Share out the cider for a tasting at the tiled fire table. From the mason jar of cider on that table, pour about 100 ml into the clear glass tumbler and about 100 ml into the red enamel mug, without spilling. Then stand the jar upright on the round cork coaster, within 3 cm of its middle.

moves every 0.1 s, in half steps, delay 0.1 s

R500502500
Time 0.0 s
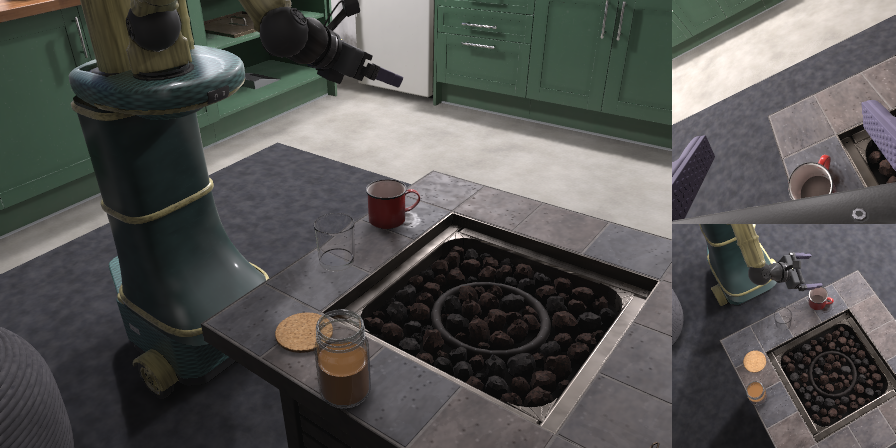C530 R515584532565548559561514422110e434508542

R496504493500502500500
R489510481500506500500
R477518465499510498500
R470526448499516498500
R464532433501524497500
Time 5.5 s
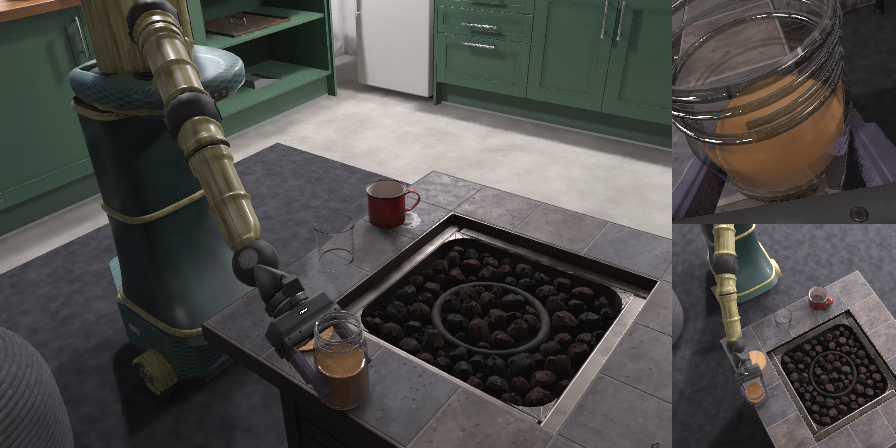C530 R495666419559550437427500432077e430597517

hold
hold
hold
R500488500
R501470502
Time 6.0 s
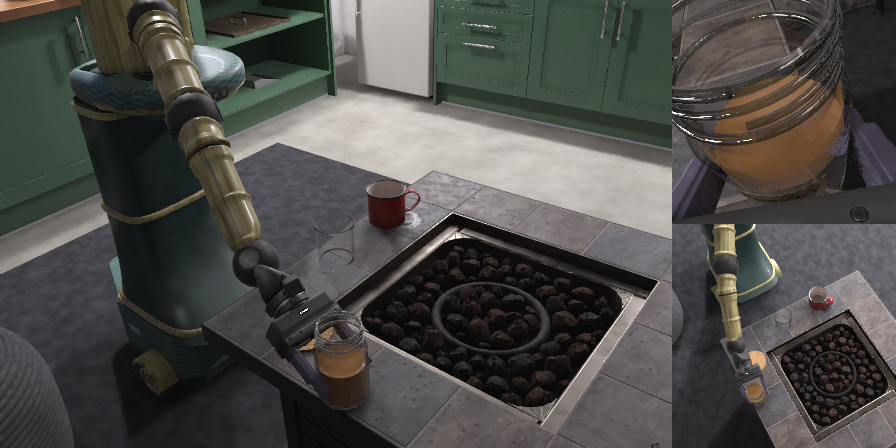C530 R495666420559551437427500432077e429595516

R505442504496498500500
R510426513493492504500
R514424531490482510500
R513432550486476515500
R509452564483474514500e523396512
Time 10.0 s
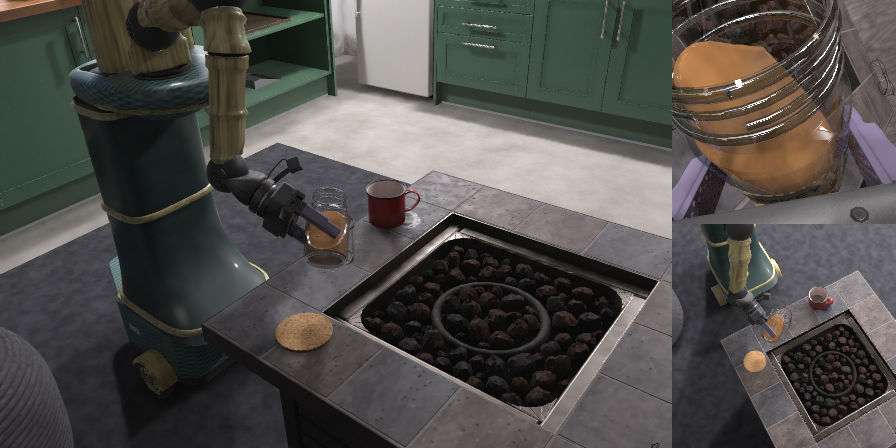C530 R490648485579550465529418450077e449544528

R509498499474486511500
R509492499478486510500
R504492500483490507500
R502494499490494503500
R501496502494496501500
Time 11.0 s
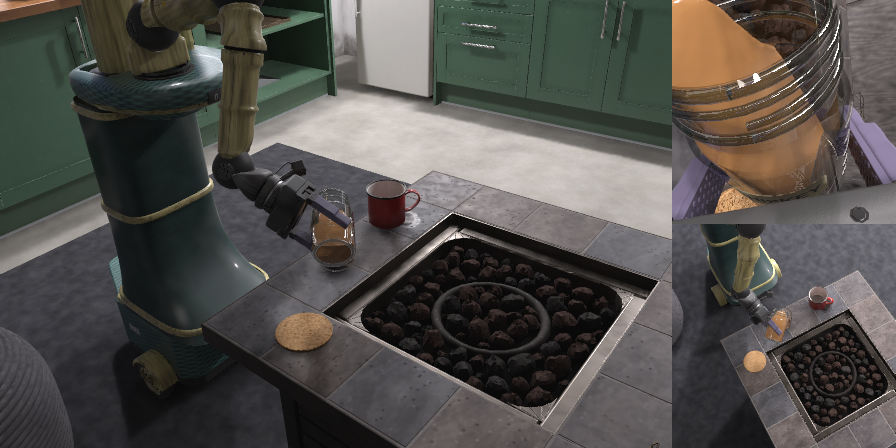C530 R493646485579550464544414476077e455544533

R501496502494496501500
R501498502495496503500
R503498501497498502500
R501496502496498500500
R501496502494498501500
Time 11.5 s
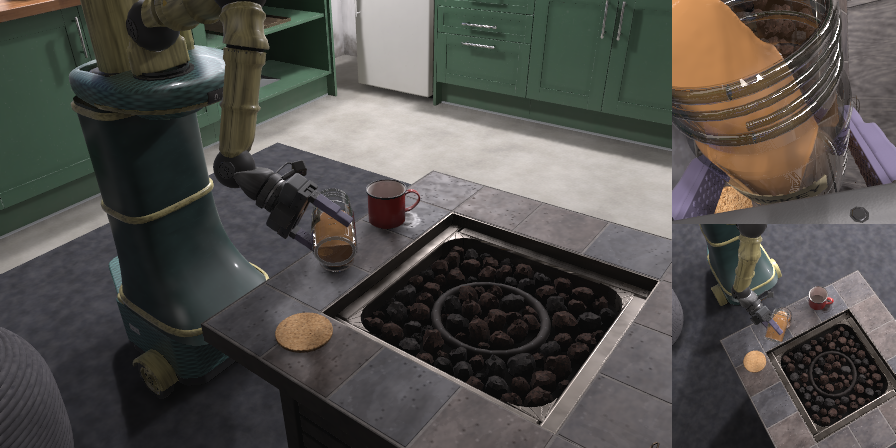C530 R493646485579550464546413481077e456544534

R501498502495496503500
R501498502497496502500
R500498500496498500500
R500498500496498500500
R501498502497498502500
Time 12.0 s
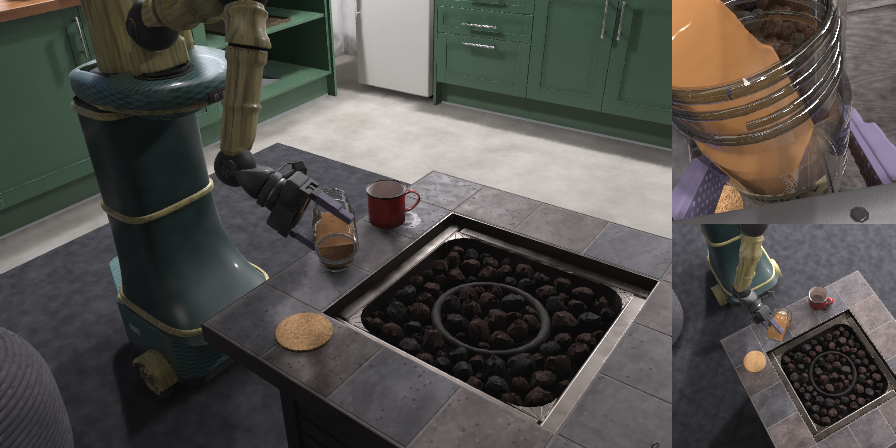C530 R494645485579550464548414487077e457544535

R498500501503502498500
R493506500517510493500
R487512498528516488500
R487512498529518486500
R488510500529518486500
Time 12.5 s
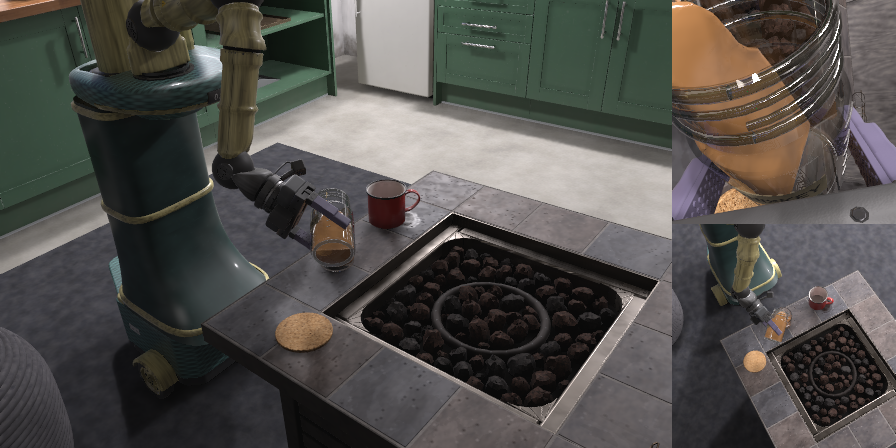C530 R492647485579550464539414467077e454544532

R489508502530518487500
R488502500530518487500
R490498494527518487500
R487496482527516487500
R483496466527516487500
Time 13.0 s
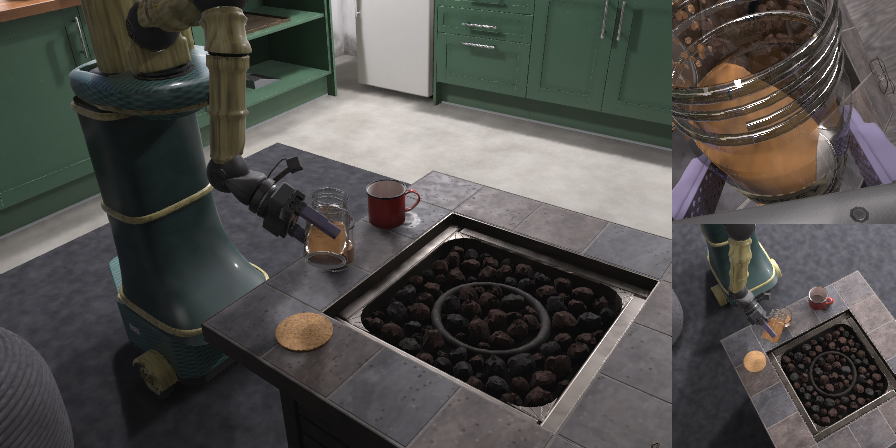C530 R489648483579550464521424439077e446543526

R480494458527518487500
R481494460528518488500
R484494472524514489500
R488494486517510490500
R494496497510508494500
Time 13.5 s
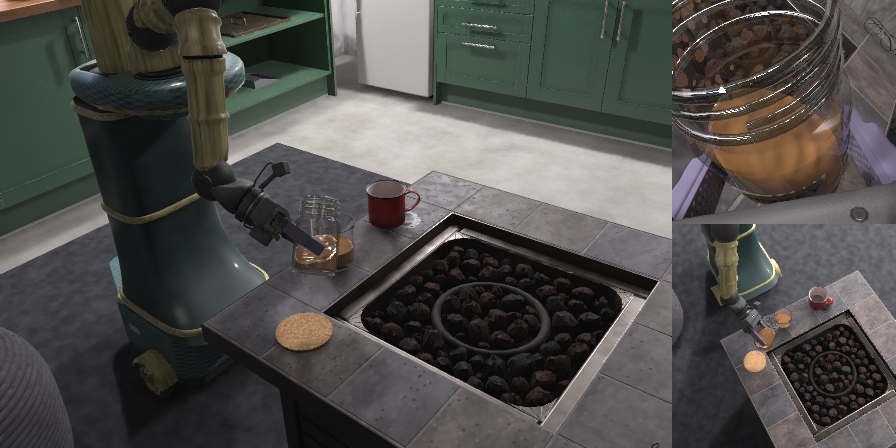C530 R485646475579550464503439421077e437543521

hold
R498500501502500499500
hold
hold
hold
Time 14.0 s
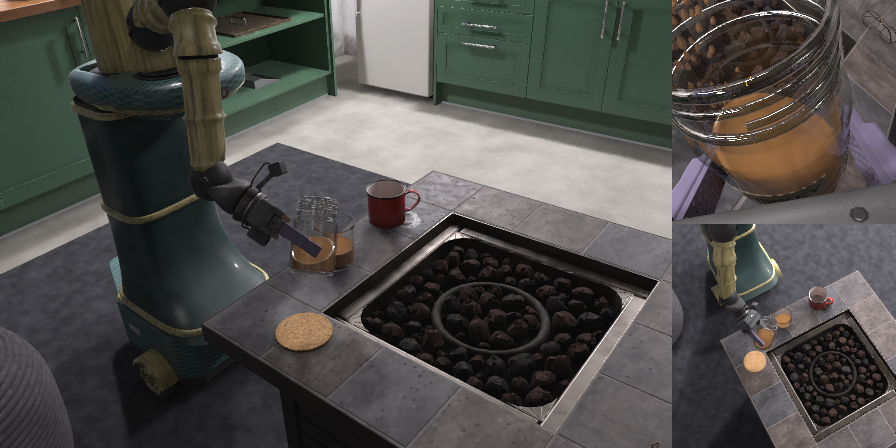C530 R484646475579550464501441419077e436543521

hold
hold
R508492507498498501500
R518484515498496501500
R531476526498490501500
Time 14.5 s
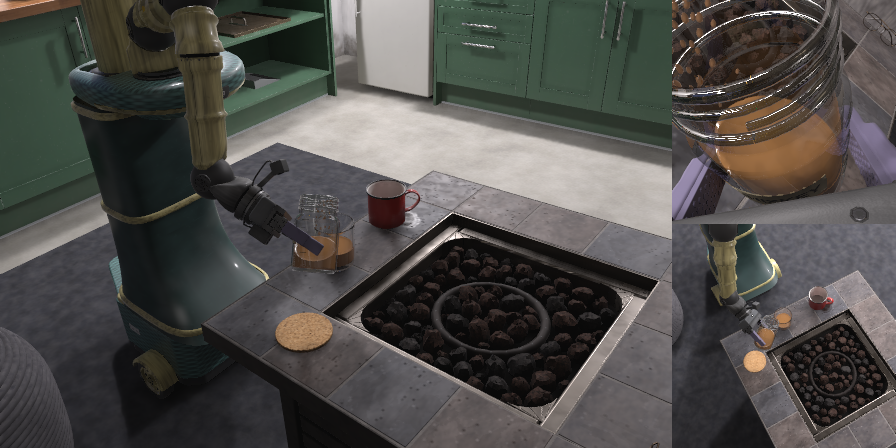C530 R487644477579550466504440420077e437541522

R544470537497484499500
R560470548496476500500
R570476557494470501500
R573482559494468501500
R568488558494468501500
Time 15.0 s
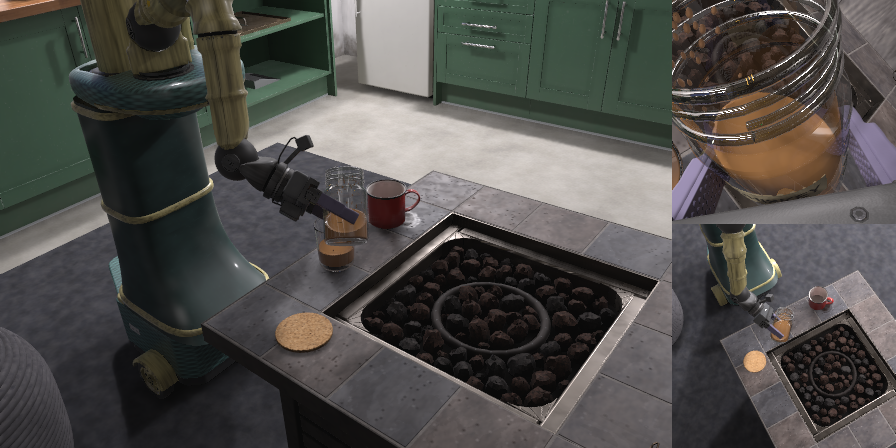C530 R505638491585550485524437427077e444536528

R564494555493468500500
R564498555493466500500e535508521
R566504554493466500500e538512522
R567510556493468500500e533518518
R568518558493468500500
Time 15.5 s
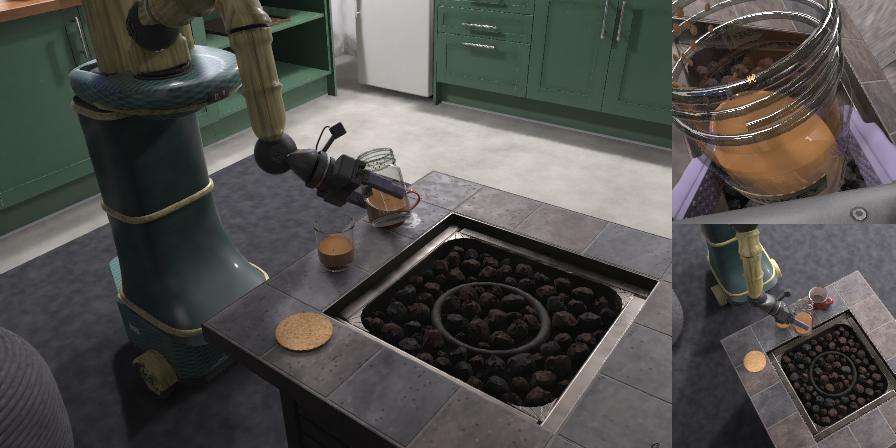C530 R524639506586550509546432443077e453540533

R568522558493470500500
R560528551495476499500
R548528539496482498500
R532524528496488498500
R519518517499494498500
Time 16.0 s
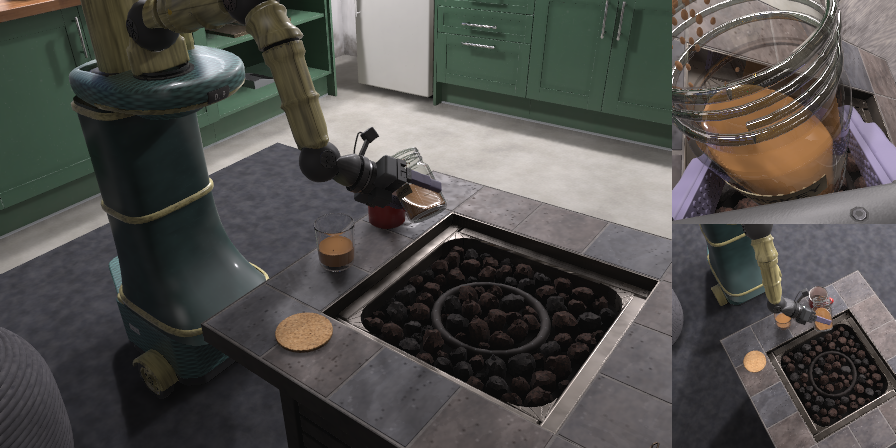C530 R537645517583550523555430455077e461550536

R508510509
R501502502500498500500
hold
hold
R502502503494496497500
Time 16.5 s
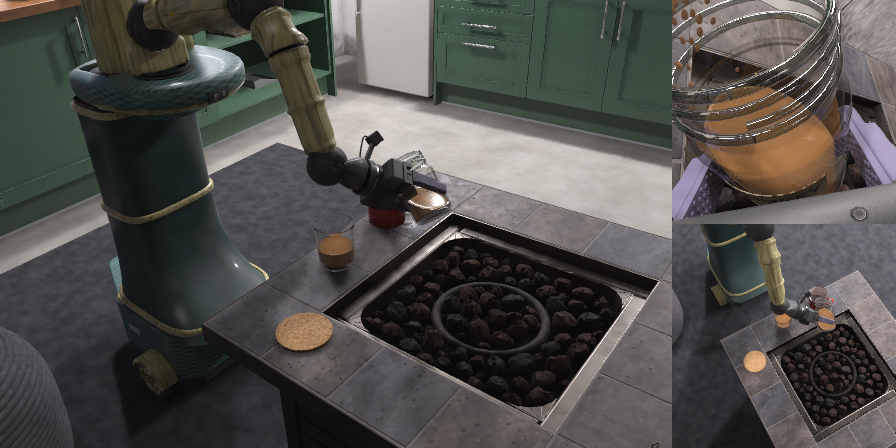C530 R538647518583550524556430456077e462552537

R505502509485492495500
R501504522478488494500
R495504535474486492500e513484518
R489504541472484491500
R486504543472482491500
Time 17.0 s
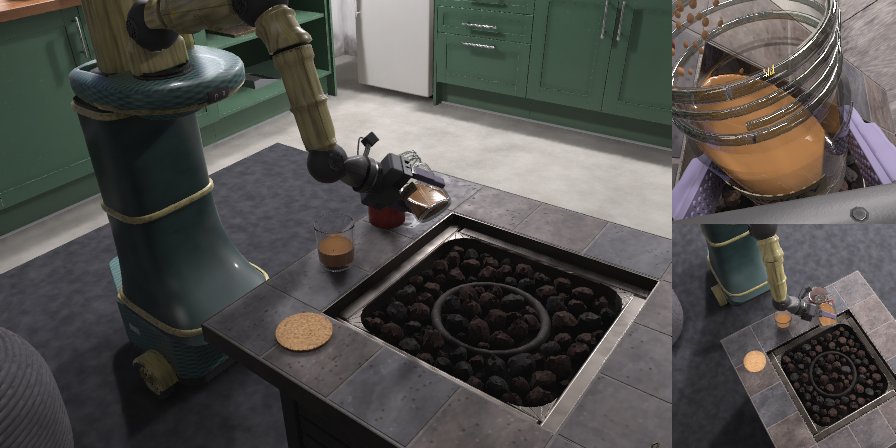C530 R537648526583550523554418482077e465550540

R488506535473482493500
R494506526473482493500
R501502518472482491500
R503500510472484491500
R504496507474486492500
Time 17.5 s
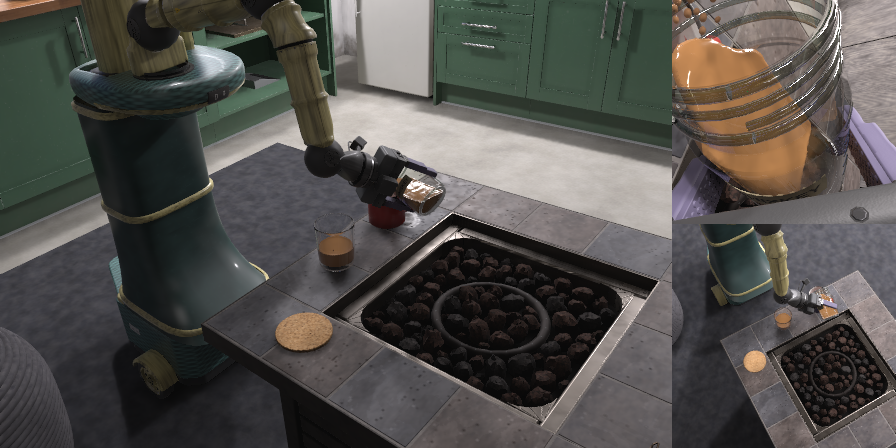C530 R537649532583550524549414511077e467548543

R504494507478488494500
R503494505485490495500
R502496503491494496500
R499498503495496499500
R500496504495496499500
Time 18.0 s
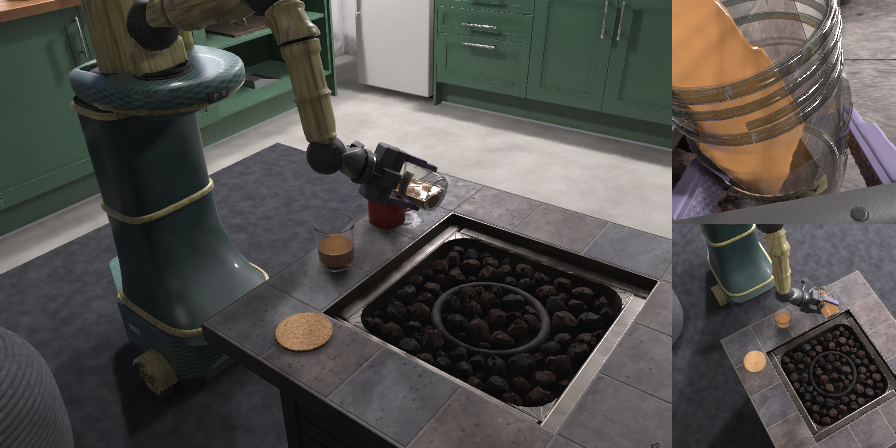C530 R538648533583550524544414527077e468547545

R500496504494496497500
R499498503494496497500
R499498503495496499500
R501498502495496499500
R502498503495498499500
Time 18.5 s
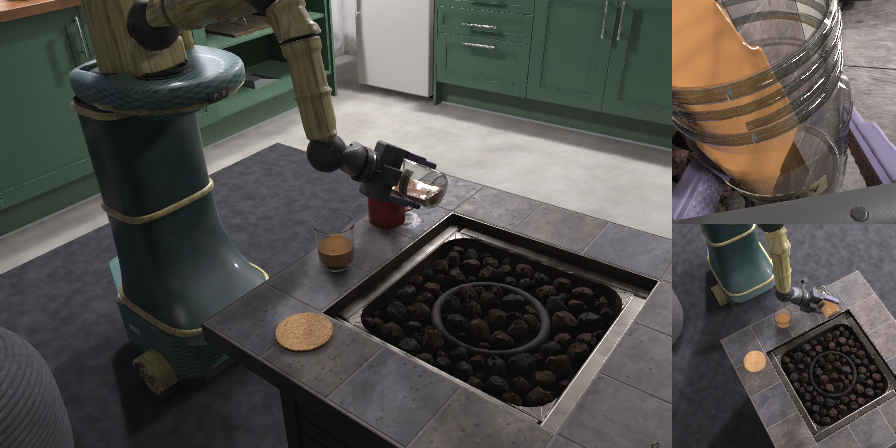C530 R538647534583550524541415534077e469547546

R499498503495498499500
R499498503494496497500
R499498503494496497500
R499498503495496499500
R499496503495496499500
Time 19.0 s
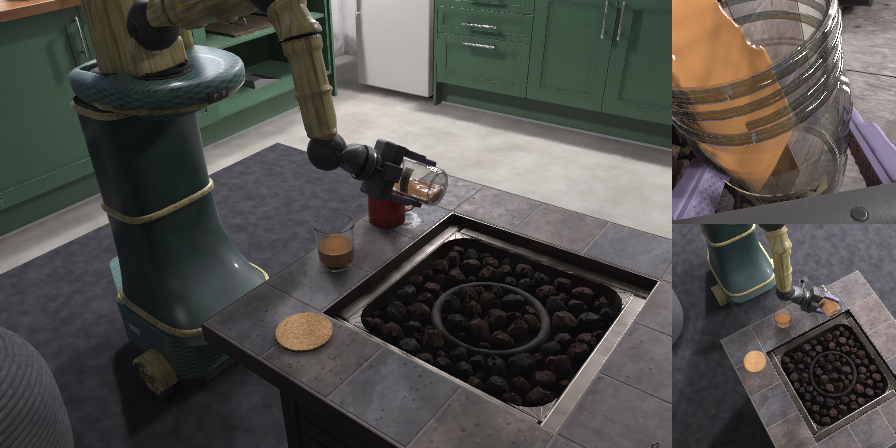C530 R538646534583550524538417540077e469546547

R499498503495496499500e507494512
R499498503495496499500
R500498504495498499500
hold
R497504495511506503500
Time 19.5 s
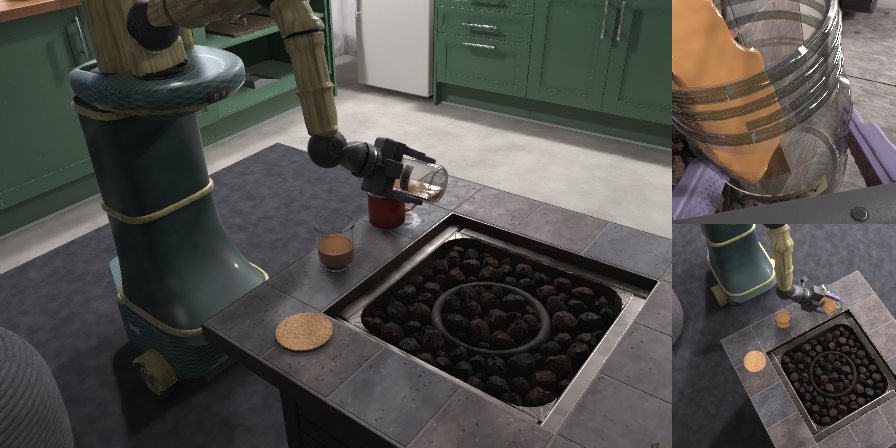C530 R538646535583550524537418544077e471546549

R496512489527516507500
R494514485534520510500
R495512487534520510500
R493508488533520509500
R491506489533518509500
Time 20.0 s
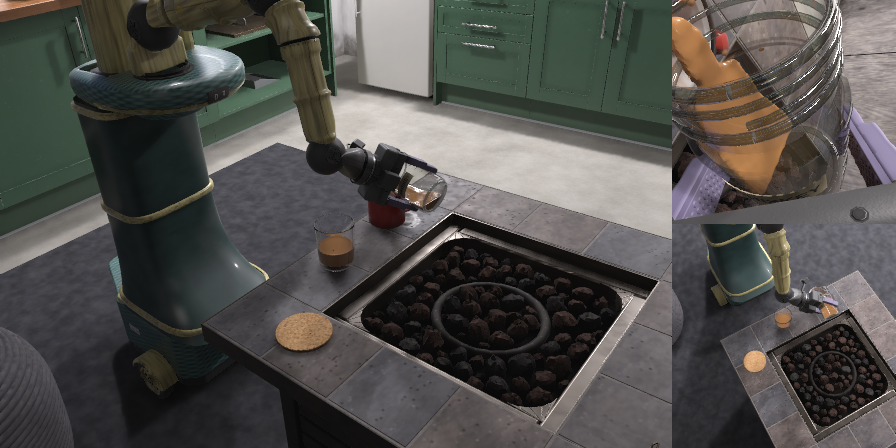C530 R537649531583550524550414509077e468548544

R495500487531518510500
R499496482530518508500
R508494470530518508500
R514496457531518510500
R516494452530518508500
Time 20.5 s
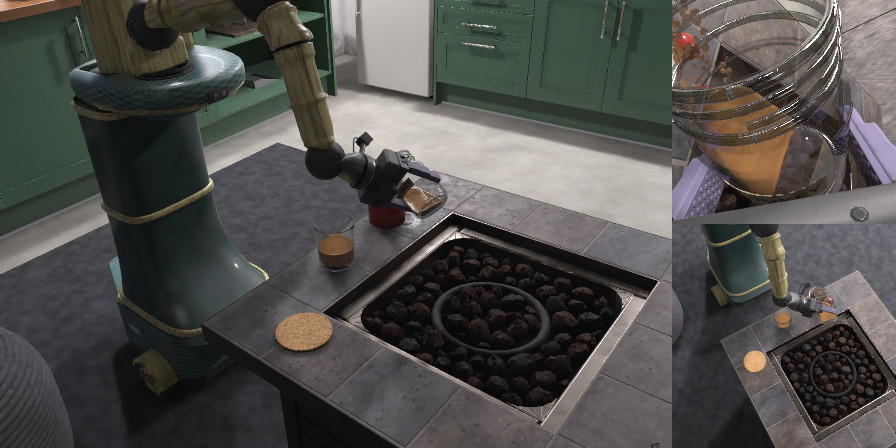C530 R539648523583551524556421474077e464550540

R513494455529518506500
R508494470525516507500
R499496487516510504500
R497498495508506502500
hold
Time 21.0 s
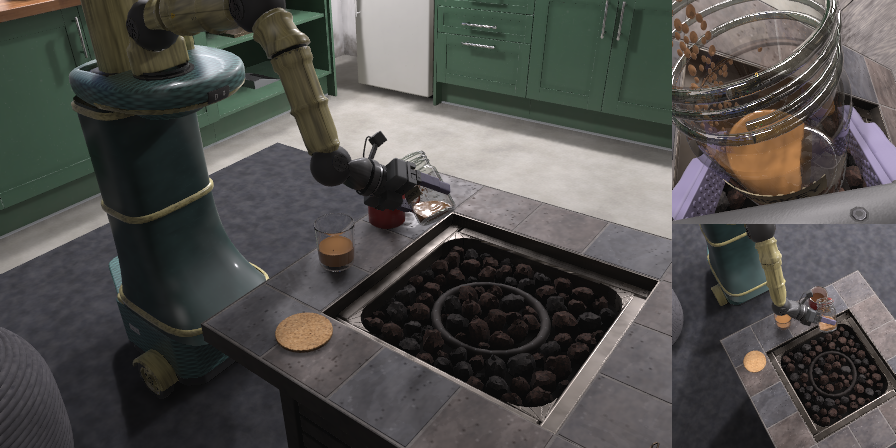C530 R540647517583550524555429456077e462552537

hold
hold
hold
hold
hold
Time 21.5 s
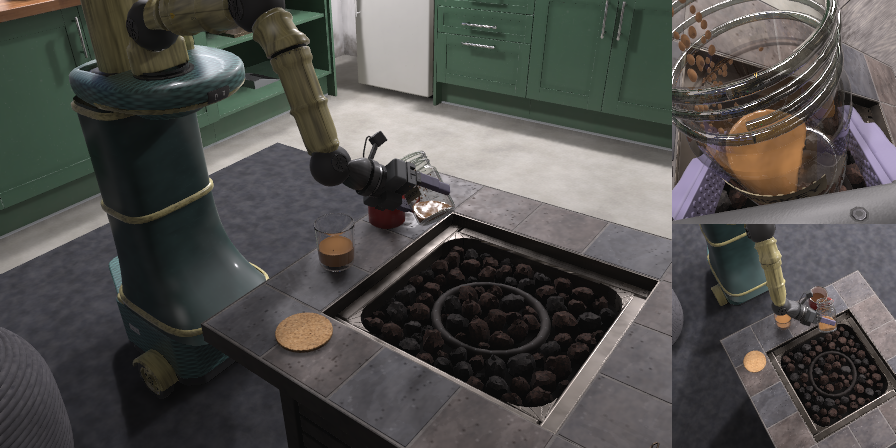C530 R540647518583550524555429456077e462552537

hold
hold
hold
R492492493503500501500
R480484481505504501500
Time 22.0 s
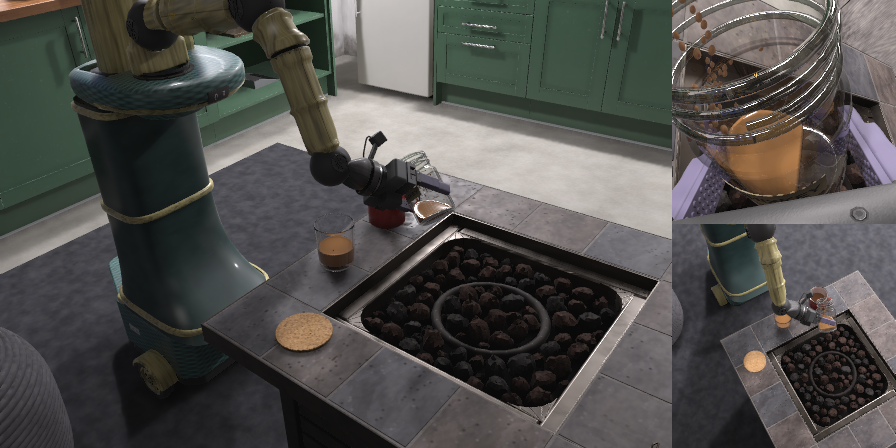C530 R539646517583550524556430455077e462552536

R464478465508508502500
R451476452513510502500
R437476439519514505500e464480474
R428480431525518507500e461484472
R429486430526520506500e457490469
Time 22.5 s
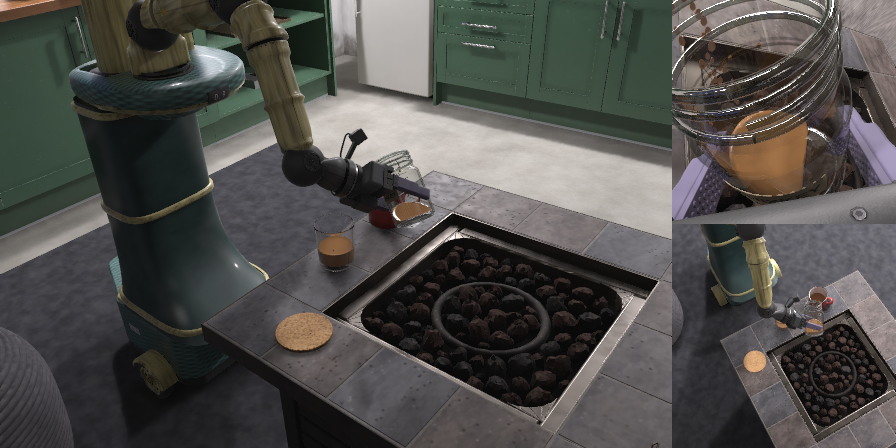C530 R525640503584550521552440439077e453547530

R429492430529522506500e457496469
R431498433529522506500
R434502434526522506500
R434506434526524506500
R435510436528524505500
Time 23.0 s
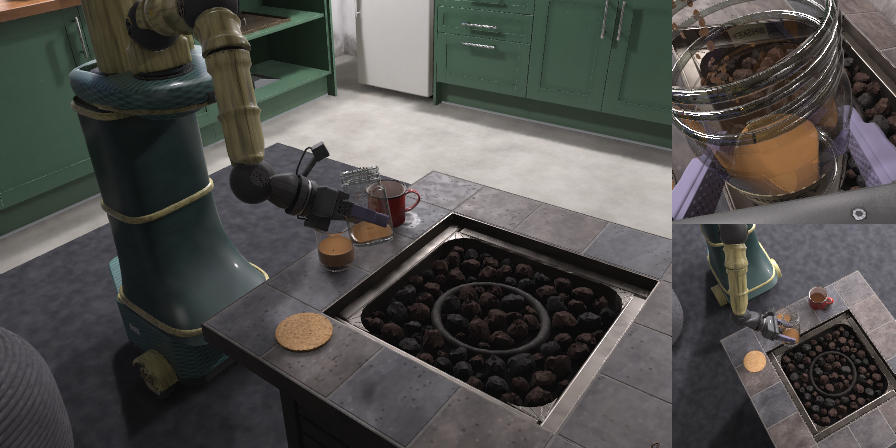C530 R506639484585550516538463416077e441549521

R435516436528522505500
R433522432528522505500e463538473
R430532432528522505500
R434540434525522504500
R442546443522518501500
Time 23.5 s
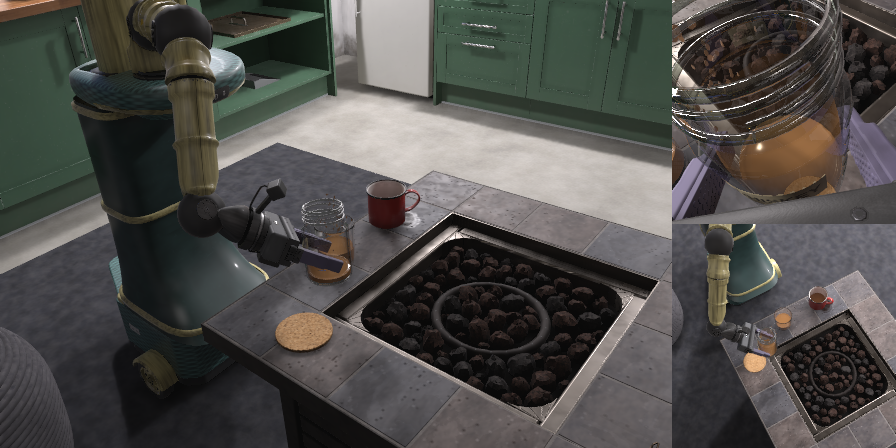C530 R486648464586550512519491402077e429562514

R454548457517514502500
R471542470510510501500
R483530482505506501500
R492516493
hold
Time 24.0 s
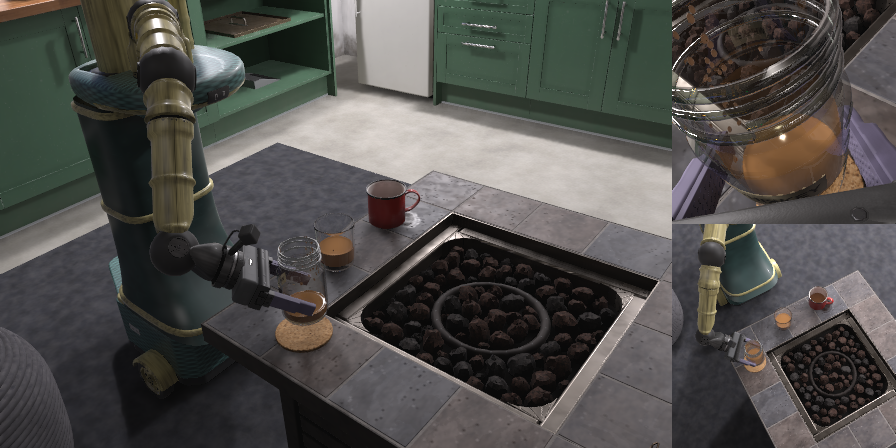C530 R480656459586550510513499401077e423575511

hold
hold
hold
R501500497
hold
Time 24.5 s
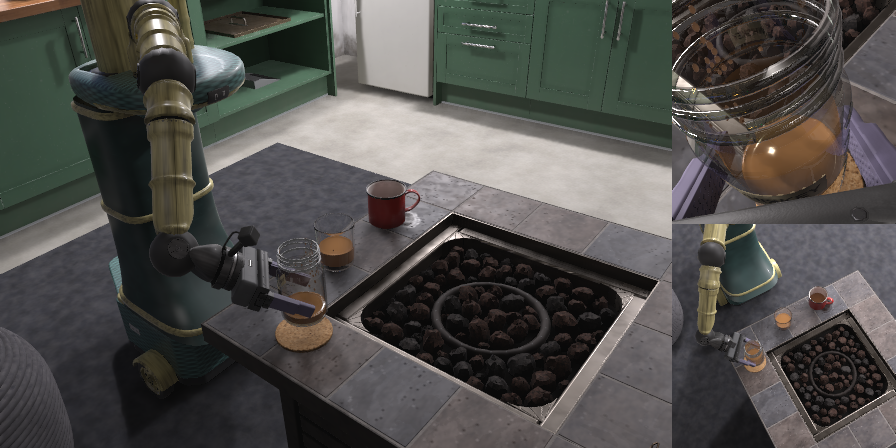C530 R481656458586550510513498401077e423575511

hold
hold
R496512498502500499500
R493524492503502501500
R493532492
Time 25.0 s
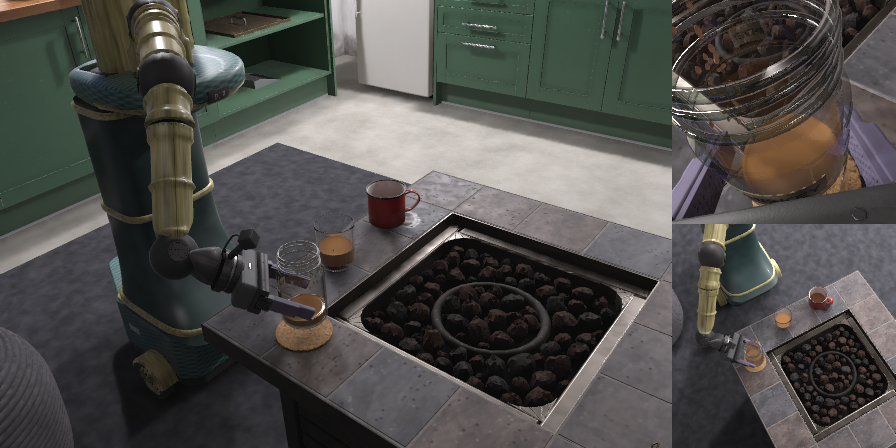C530 R480659458586550510512500401077e422579511

R494532494
R496530498
R496520498
R499510498
hold
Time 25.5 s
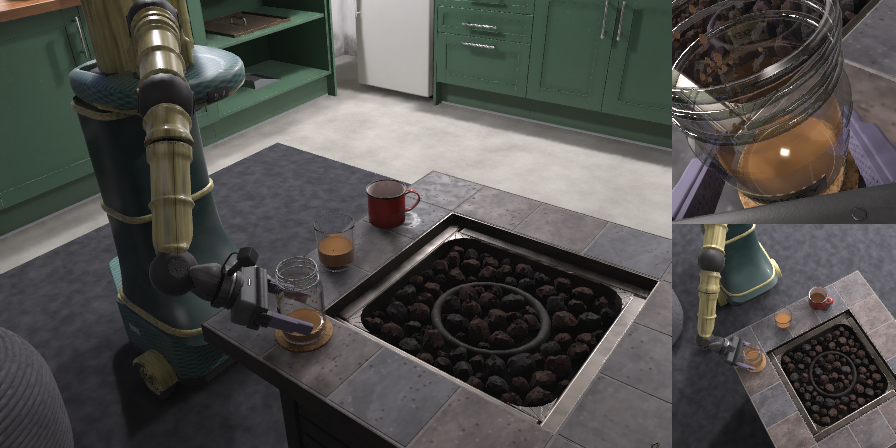C530 R479664457586550510512500401077e420586511

hold
R500510500500500500533
hold
hold
hold
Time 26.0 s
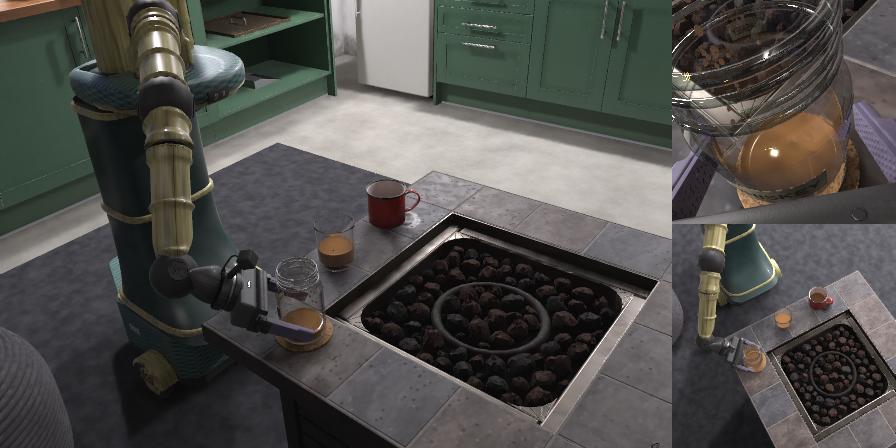C530 R479665457586550511512500401110e420587511

R497500499
R490498499
R480492498
R466480497
R453472495
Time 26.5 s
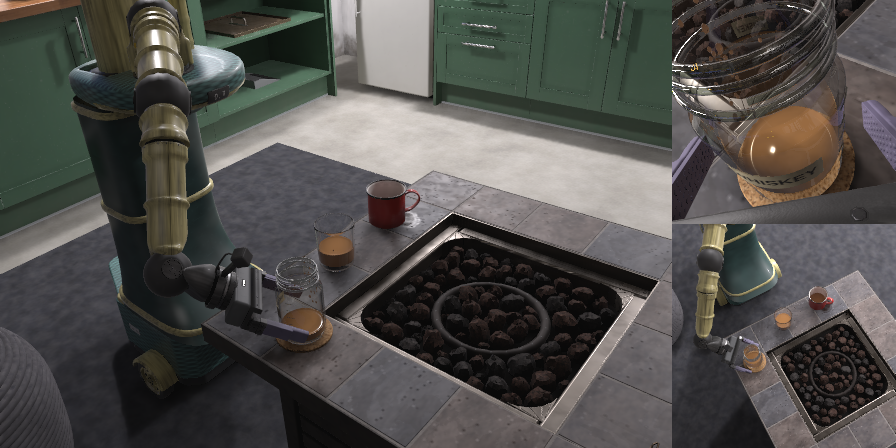C530 R475663456586550510512500401110e418583510

R442460492e484450493
R436450493e480440493
R439442494
R441440495
R451444496
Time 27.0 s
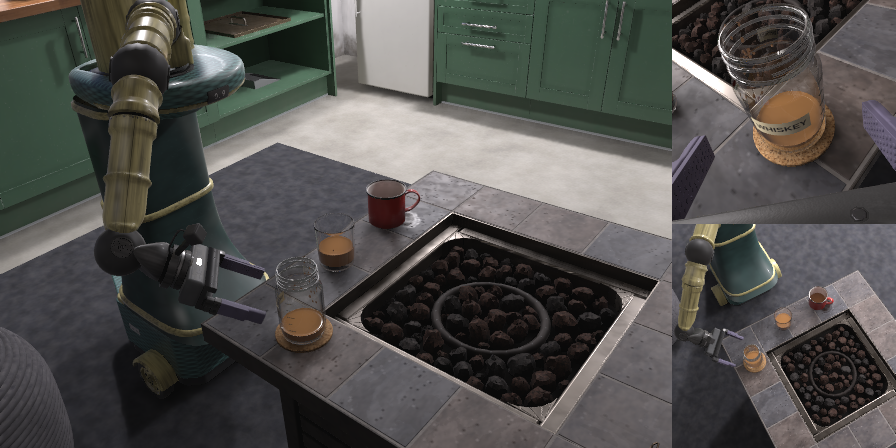C530 R457646454586550510512500401110e411568508

R463452496
R476466498
R486478499
R493490500
hold
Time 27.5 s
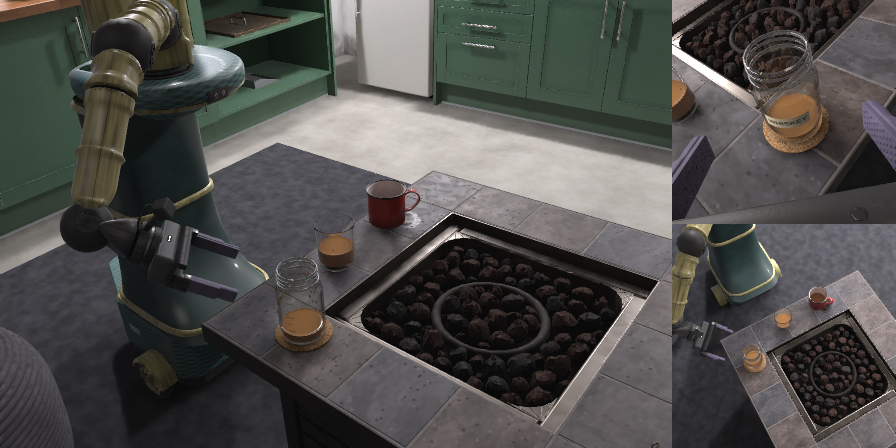C530 R452639454586550510512500401110e408561508

hold
R500502500
hold
hold
hold
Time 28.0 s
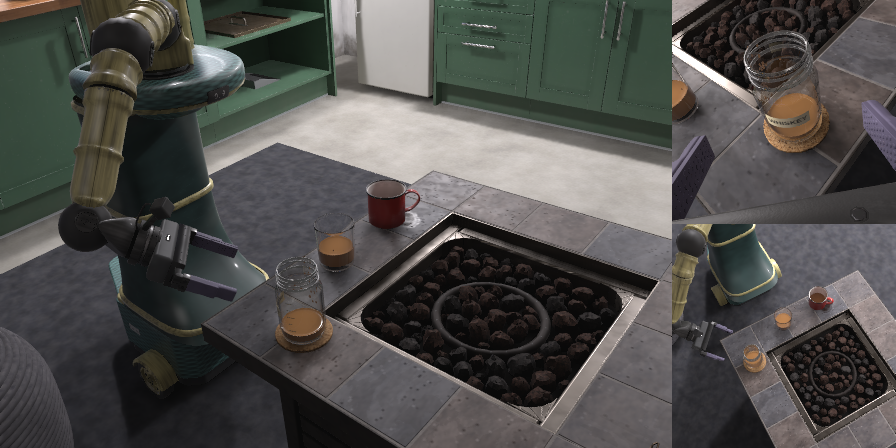C530 R452639454586550510512500401110e408561508

hold
hold
hold
hold
hold
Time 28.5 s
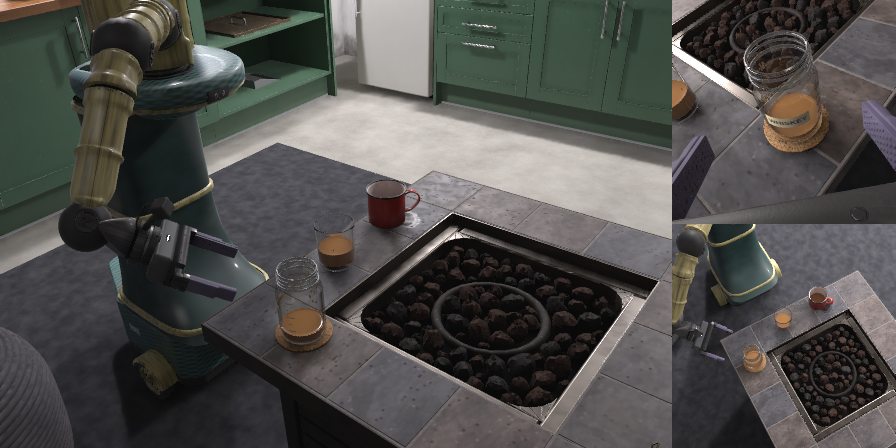C530 R452639454586550510512500401110e408561508

hold
hold
hold
hold
hold
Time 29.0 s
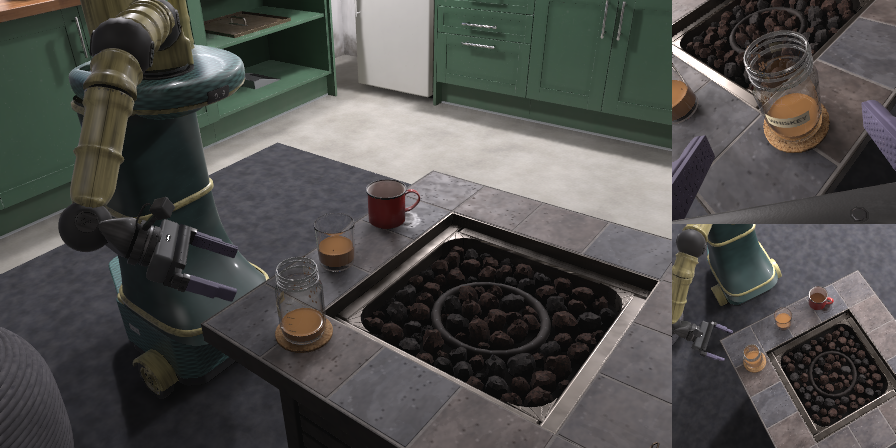C530 R452639454586550510512500401110e408561508

done
